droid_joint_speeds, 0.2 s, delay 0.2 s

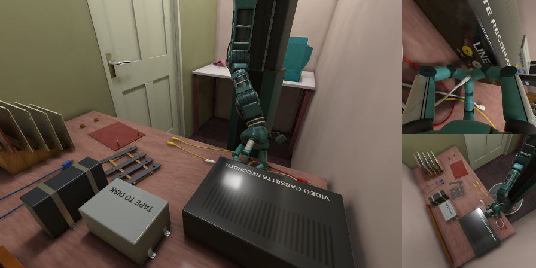R joints -45 -9 86 26 -39 61, 381 260 38, 75 18 -63, 50 -78 37, 10, tips 0 -14 135, 11 6 135, -12 7 135. Torso joints 812. Base. Camera 792 462 438, -62 -59 -52, -70 72 1

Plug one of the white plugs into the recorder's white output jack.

[0.03, 0.03, 0.00, 0.00, -0.04, -0.01, 1.00, 0.000, 0.000, 0.000, 0.000, 0.000, 0.000, 0.000, 0.000, 0.000, 0.000, 0.000, 0.000, 0.00]
